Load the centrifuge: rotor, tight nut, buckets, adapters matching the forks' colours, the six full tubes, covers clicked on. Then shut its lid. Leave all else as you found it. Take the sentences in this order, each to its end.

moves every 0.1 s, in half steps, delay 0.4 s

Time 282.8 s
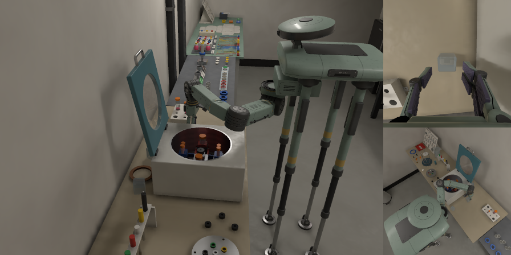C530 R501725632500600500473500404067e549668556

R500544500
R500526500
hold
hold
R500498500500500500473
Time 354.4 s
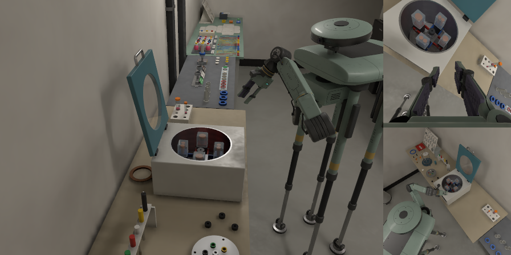C530 R560656588442581508457461582034e623654511

R403438481519484521500e453502511
R405438482519484521500e453502511
R403438481521484520500
R404438483521486520500
R403438481522486522500
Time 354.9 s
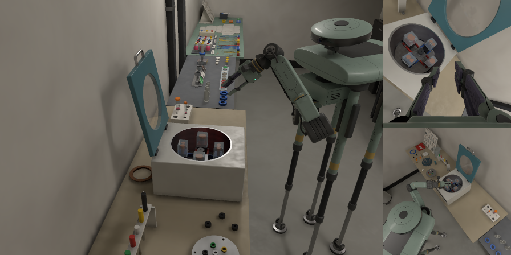C530 R537640581426567510453439564034e617654513

R404440480522488522500
R403438481524488521500
R404438483524490521500
R405440485524490521500
R404438483525490522500
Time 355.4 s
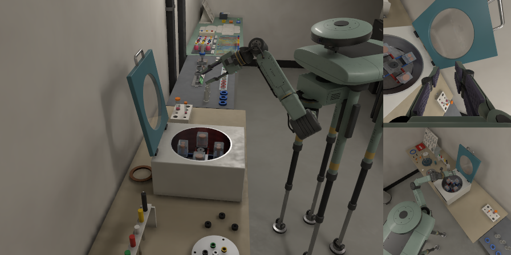C530 R512624576415551511458421544034e606652517

R405438482524492521500
R404436483524492521500e439504539
R403442486524494521500e439502543
R401452489523494519500
R410470493515496514500
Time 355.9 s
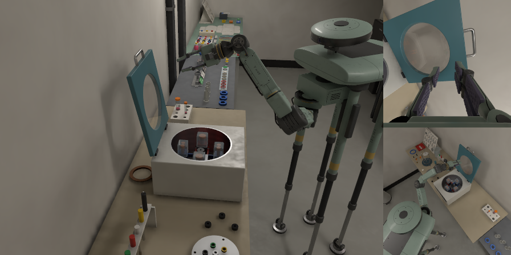C530 R487608571406533512470407521034e594650524

R428488503509498507500
R455500506
R478500506
R493500504499500503500
hold
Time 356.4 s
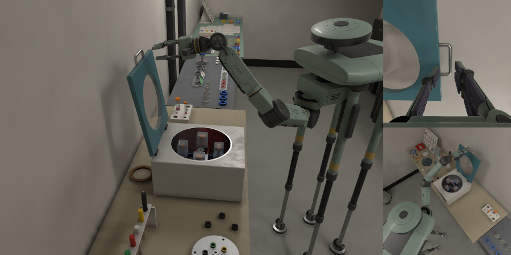C530 R463596568403519513482402503034e580649536

hold
hold
R485502502
R470506504
R460508507
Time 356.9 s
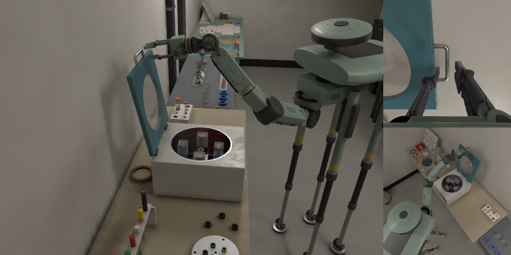C530 R458596569402517512483402502034e578649538

R457508507
R460506507
R464506505
R479504503
hold
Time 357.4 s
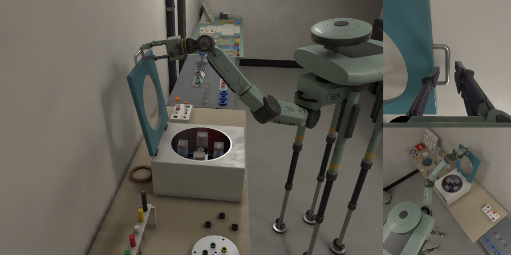C530 R452597570402518513482402502034e574649543

R500500500
R500500500500500500466
hold
hold
hold
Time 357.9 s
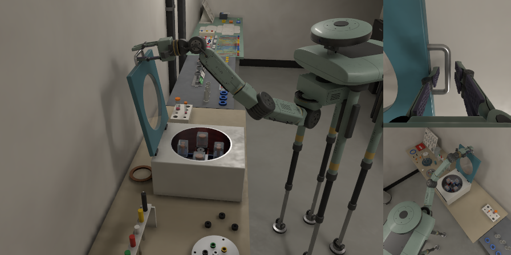C530 R446599570402517513483402502034e571648547

hold
hold
hold
hold
hold
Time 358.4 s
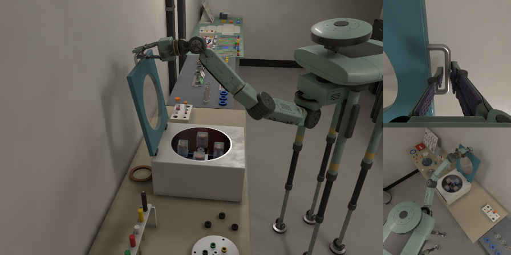C530 R446599571402517513483402503011e571648547

hold
R513498499502500499500
R530496496502502496500
R554492493503504493500
R574492491504508491500
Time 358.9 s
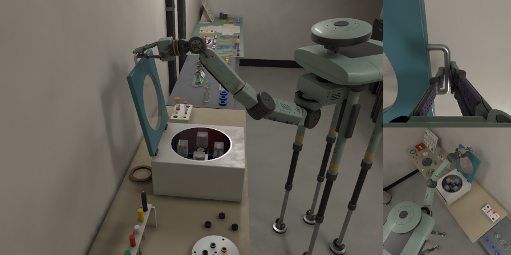C530 R446599571402517513483402503011e571648547

R591494488503510489500
R601498486505510488500
R606502486505508488500
R606508486503510486500
R606514486503510486500
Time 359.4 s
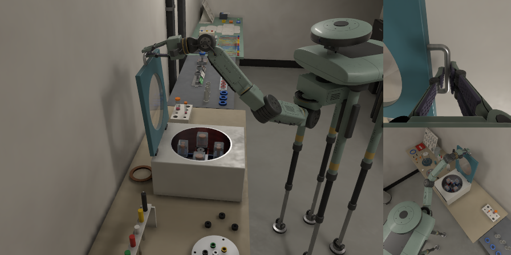C530 R460597569404522516479402504011e579648538

R603520485505510488500e548522455
R603526485503508486500e547528458
R600530485503508486500
R598536486503508486500
R596540485505510488500
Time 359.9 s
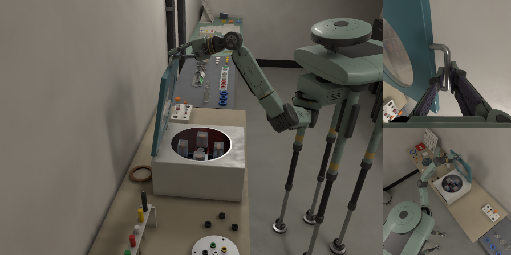C530 R488600565408530524470405505011e593652524

R594546486505510488500
R591550485503508486500
R590554486503508486500
R587558486503508486500e541552475
R582562486503508486500
